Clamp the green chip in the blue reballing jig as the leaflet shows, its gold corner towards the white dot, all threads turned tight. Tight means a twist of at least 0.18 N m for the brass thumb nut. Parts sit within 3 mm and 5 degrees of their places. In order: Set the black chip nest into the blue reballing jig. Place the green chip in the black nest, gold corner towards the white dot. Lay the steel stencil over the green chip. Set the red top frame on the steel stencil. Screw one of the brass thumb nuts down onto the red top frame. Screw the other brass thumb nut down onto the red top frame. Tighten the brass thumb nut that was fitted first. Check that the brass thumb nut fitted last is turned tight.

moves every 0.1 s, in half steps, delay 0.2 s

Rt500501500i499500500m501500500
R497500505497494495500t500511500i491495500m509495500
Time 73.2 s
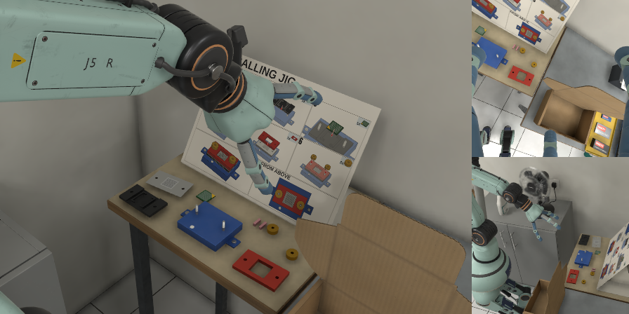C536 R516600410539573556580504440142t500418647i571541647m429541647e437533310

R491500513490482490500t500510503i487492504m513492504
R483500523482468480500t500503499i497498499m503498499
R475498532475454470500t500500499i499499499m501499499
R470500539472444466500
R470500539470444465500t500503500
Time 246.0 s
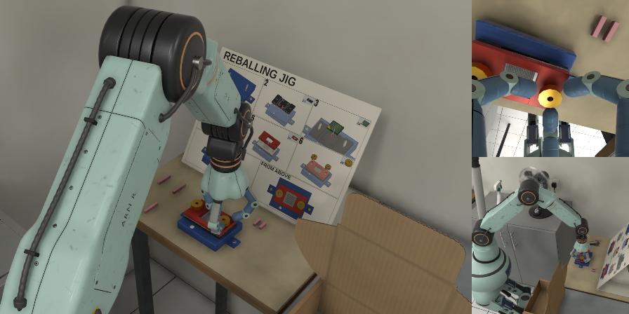C536 R501688456500600500579499439032t500476632i521512632m479512632e481565395

R500506500500392500500
R500506500500400500500
R500504500500438500500
R500502500500480500500
R500500500
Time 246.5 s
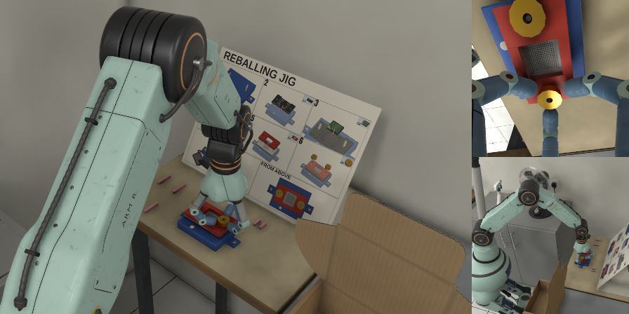C536 R501689455500600500595500530032t500476632i521512632m479512632e481566396

hold
Rt500505500i496498500m504498500
R500500502
Ri496498500m504498500
Rt500503500i496498500m504497500
Rt500498500i496498500m502499500
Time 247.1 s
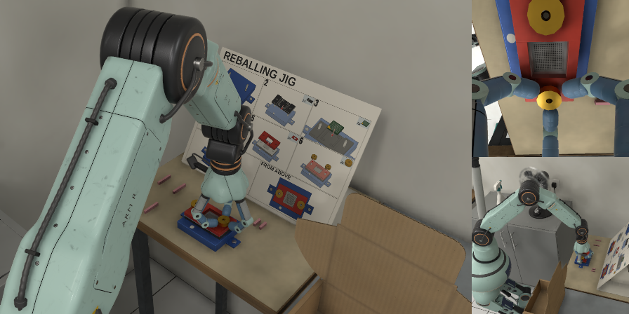C536 R501689455500600500594500533025t500480632i518510632m482511632e481566396

Ri496498500m499500500
R500502500500506500500t500500499i500499500m501499499
R500502500500532500500t500505498i495497496m507496496
R500500500500558500500t500509496i490495493m512493493
R500500500500570500500t500507497i491496494m510493494
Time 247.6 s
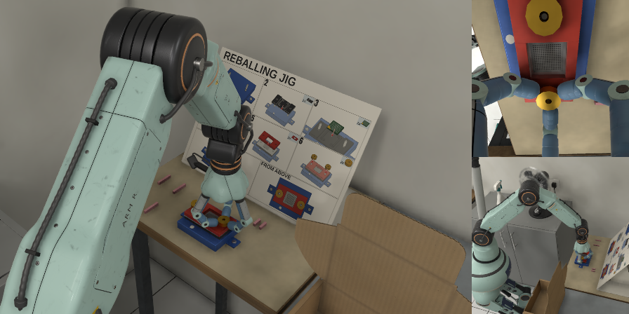C536 R501689456500600500596500529022t500479632i515508633m483510633e481566396

R500500502500574500500m508492494
R500500502500574500500t500507496i490498494m508490493
R498498500500568500500t500506497m507489494
R498498500500542498500t500506497i489501495m508487493
Rt500507496i487502494m509485491
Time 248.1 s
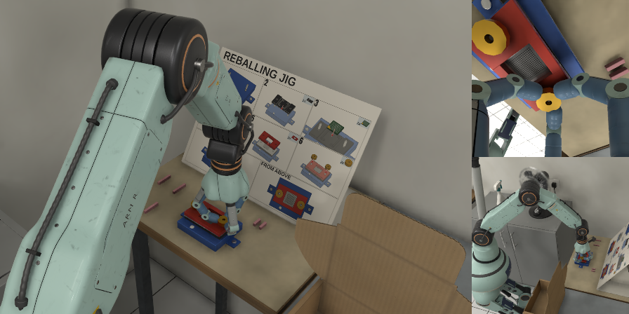C536 R501689456500600500593500463018t500482631i515503631m487513632e481566396

Ri486502494
Ri485503493m508484491
Rt500505497i490499495m509490493
Rt500502499i496501498m502496498
R500498500500502500500t500499500i501501500m499500500
Rt500497500i502502500m497501500
R500500500t500495500i504503500m495501500
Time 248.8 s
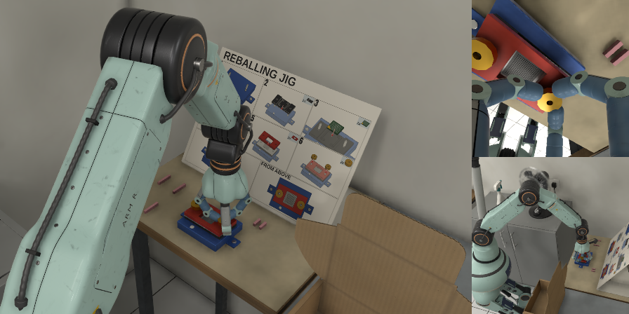C536 R501689456500600500588500452020t500482631i516502631m487515632e481566396

Rt500492500i507508500m492501500
Rt500495501i505508501m493499500
Ri503506501m496498500
hold
Rt500495500i504504500m495501500
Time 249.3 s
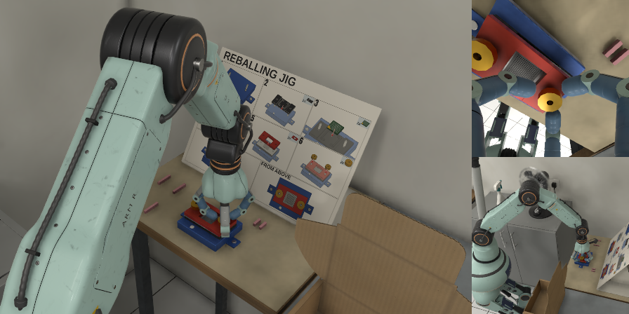C536 R501689456500600500588499452035t500474632i522511632m479514632e481566396

R500496500t500491505i514510512m485507512
R500486498502500500500t500486512i512508512m488506512
R497468493506500499500t500488512i511507511m490505510
R495452485511500496500t500493507
R488434467518500493500
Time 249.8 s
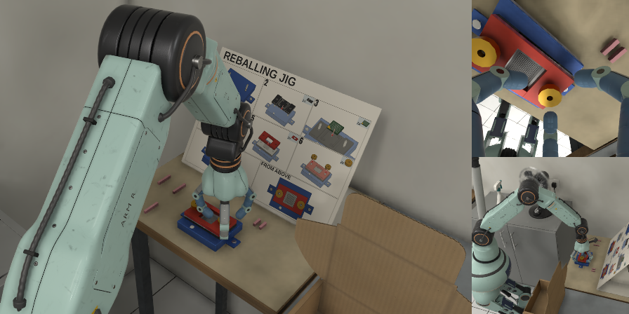C536 R501686455501600502588500452065t500460643i535520644m465520644e480563394

R482426449524500493500
R478422438529500490500t500498500
R477424434531500488500
R476434436531500490500t500499500
R482446447526500491500
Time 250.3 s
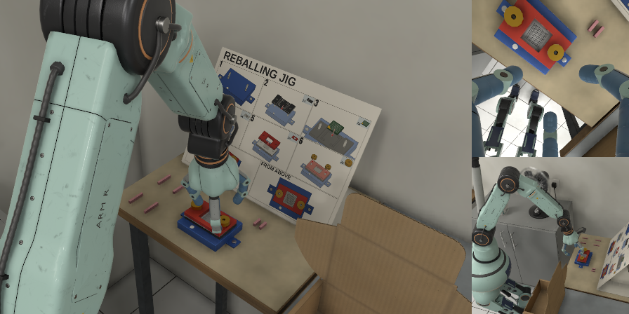C536 R497665442509596526588504452070t500457646i538522646m463521646e471541369

R488464467516500493500
R495482485507500497500
R499494496
R500500500500500500500
hold
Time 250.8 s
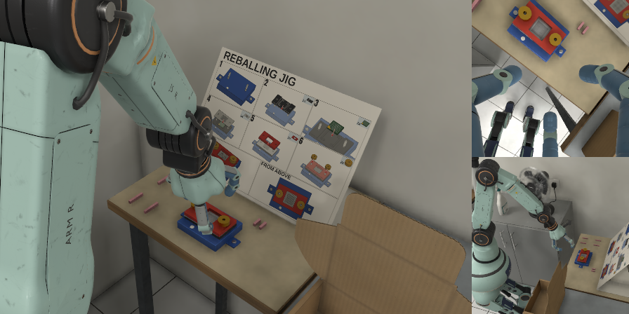C536 R494656434514591540588507453070t500457646i538522646m463521646e466535354

hold
R500500502498492498500t500504495i495497493m505497493
R498500508495480493500t500509492i490494487m510494487
R496500520489454483500t500512488i490494488m509495488
R494500529482428476500t500511491i491495493m509495493
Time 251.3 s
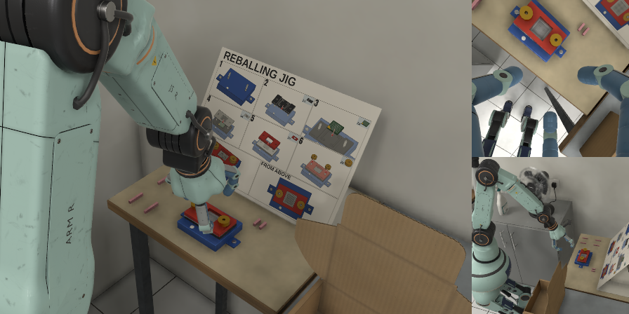C536 R494656435514591539591504460058t500462641i532518639m469518639e466535355

R493500535479412471500t500506495i497498498m503499498
R492498539480404469500t500503499i495497500m505498500
R492498541480400469500t500503500i497498500m503498500
R492500541481396472500t500495503i497498499m503498499
R492500539481396474500t500502500i499499500m501499500
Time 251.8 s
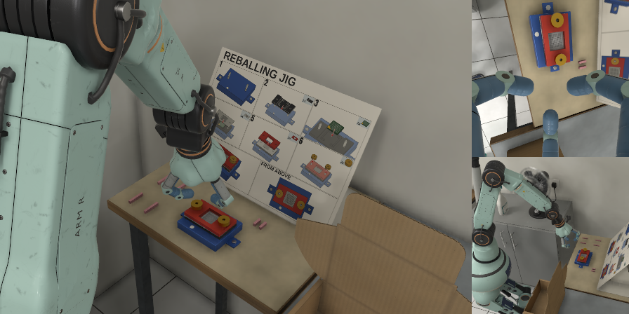C536 R492656444509594532588478541037t500473633i522513633m478513633e468538363

R492502539483396474500t500503499
R492512541482394476500
R491526543480394479500
R491546543479396483500
R491564543478392487500
